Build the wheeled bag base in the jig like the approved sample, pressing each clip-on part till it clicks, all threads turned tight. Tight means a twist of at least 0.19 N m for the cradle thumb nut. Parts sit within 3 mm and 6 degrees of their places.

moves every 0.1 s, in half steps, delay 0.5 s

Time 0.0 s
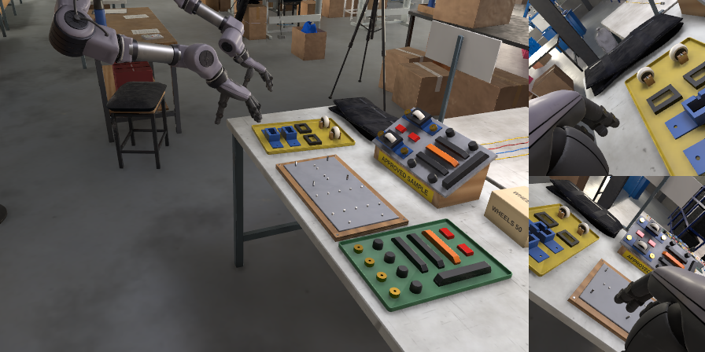C531 R482638560500600500594500535096t515488623i526605624m505606625r484606622l460602603e385568525 L496657681500600500406500465096t515512623i526395624m505394625r484394622l460398603e412557695

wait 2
L502502503501502497500
L508504509500504493500
L513506515502506489500
L516508520503508483500
L517512525504512481500
L519512528506516477500
L518512534508518473500
L515510536510522469500
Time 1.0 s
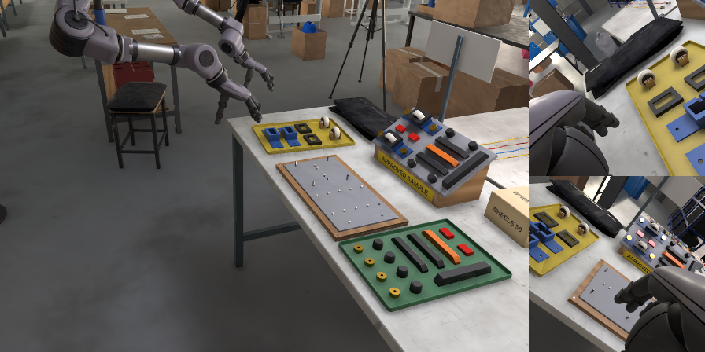C531 R482638560500600500594500535096t515488623i526605624m505606625r484606622l460602603e385568525 L498657682503600500406503467096t515512623i526395624m505394625r484394622l460398603e412558695

L511508541512524465500
L504504541513528462500
L495498542511530459500
L492482544507530457500e444558524
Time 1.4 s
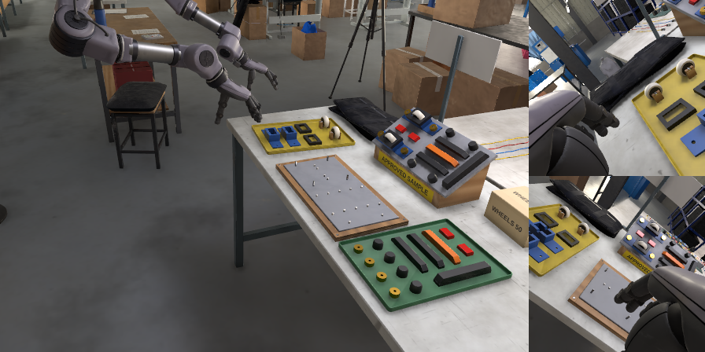C531 R482638560500600500594500535096t515488623i526605624m505606625r484606622l460602603e385568525 L502659688519598503405519477096t515512623i526395624m505394625r484394622l460398603e408564698

L491466543501530458500e439558517
L487452538493528466500e441552513
L479448534489526476500
L468450531488528486500
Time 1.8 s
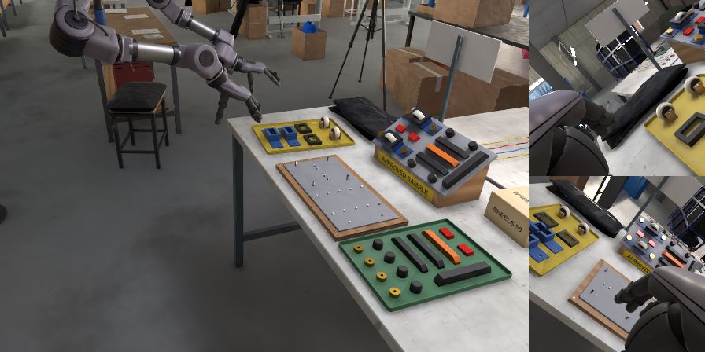C531 R482637560500600500594500535096t515488623i526605624m505606625r484606622l460602603e385568525 L505660697545589506411545498096t515512623i526395624m505394625r484394622l460398603e401573702

L455458533491530497500
L442466535493528507500
L431474537498524518500
L422478541501518526500
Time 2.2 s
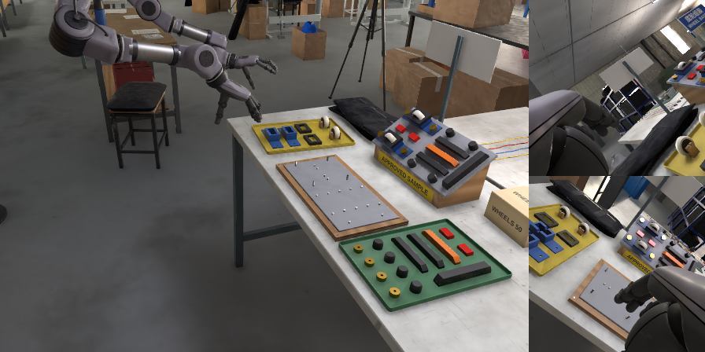C531 R482637560500600500594500535096t515488623i526605624m505606625r484606622l460602603e385568525 L503652705567574493428568515096t515512623i526395624m505394625r484394622l460398603e389585706

L418480546503510532500
L412482553504502538500
L408480560508494543500
L409476562509486542500
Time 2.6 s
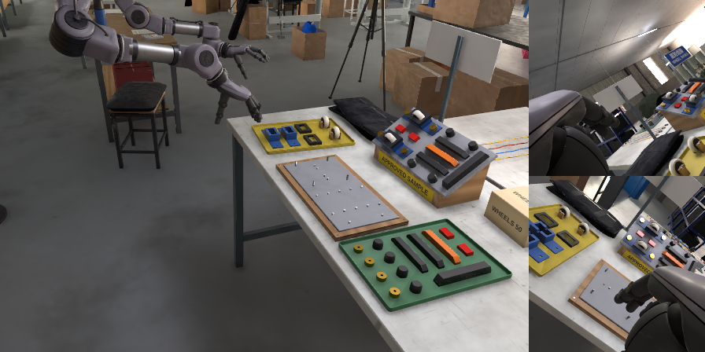C531 R482637560500600500594500535096t515488623i526605624m505606625r484606622l460602603e385568525 L492643711563573474432568526096t515512623i526395624m505394625r484394622l460398603e377593709

L406468564509478542500
L409464562509470538500
L414460559511464534500
L416456555512460528500
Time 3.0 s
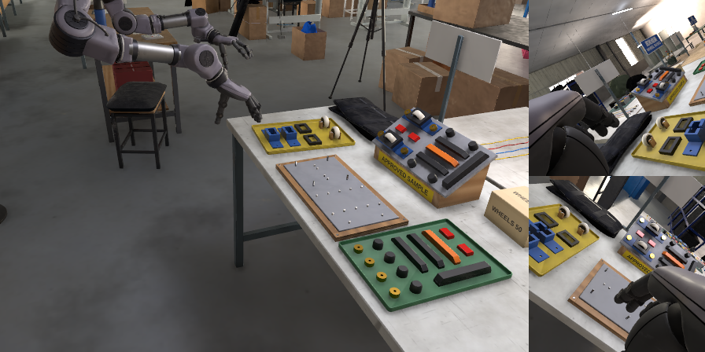C531 R482638560500600500594500535096t515488623i526605624m505606625r484606622l460602603e385568525 L472640722541587473418548532096t515512623i526395624m505394625r484394622l460398603e363599710

L423452550510460522500
L428452544508460519500
L437454536507462514500
L444460528507466510500
